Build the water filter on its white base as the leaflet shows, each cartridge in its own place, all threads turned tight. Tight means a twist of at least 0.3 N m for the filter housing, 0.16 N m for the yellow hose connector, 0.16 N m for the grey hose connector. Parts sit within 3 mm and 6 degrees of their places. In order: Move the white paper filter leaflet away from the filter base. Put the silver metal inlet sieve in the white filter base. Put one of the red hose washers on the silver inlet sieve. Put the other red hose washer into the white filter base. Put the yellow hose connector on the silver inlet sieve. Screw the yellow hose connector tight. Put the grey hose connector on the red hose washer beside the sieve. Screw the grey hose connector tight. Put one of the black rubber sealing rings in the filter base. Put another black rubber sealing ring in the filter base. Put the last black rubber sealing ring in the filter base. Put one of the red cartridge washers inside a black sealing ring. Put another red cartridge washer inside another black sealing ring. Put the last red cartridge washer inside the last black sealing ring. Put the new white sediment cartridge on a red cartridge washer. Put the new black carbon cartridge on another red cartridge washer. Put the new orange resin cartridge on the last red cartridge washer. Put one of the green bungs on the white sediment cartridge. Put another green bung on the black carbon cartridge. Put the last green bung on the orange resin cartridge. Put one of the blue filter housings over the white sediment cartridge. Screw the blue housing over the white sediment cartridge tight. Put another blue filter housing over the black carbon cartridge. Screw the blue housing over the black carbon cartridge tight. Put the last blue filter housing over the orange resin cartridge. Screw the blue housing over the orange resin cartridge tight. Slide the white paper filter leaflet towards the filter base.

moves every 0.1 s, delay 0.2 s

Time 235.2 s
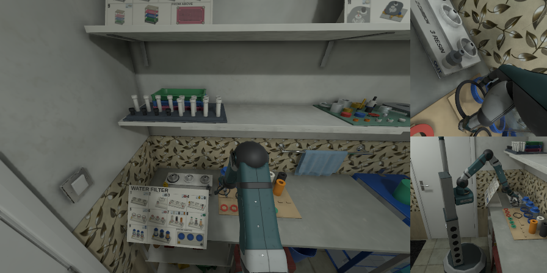C530 R533692405518598505474500596054t516499624i516593625m506543573e536565329

R455487522500492500500t500501500
R453494523500492500500t500502500
R452498523500492500500
R451499523500492500500
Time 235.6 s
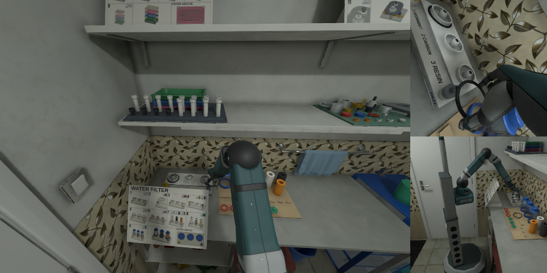C530 R515683413517598507462500593053t516500624i516592625m506543573e529564327

R452499522500493501500
R453500522501494501500t500501500i500498500
R454502522501494501500
R457504520501494500500
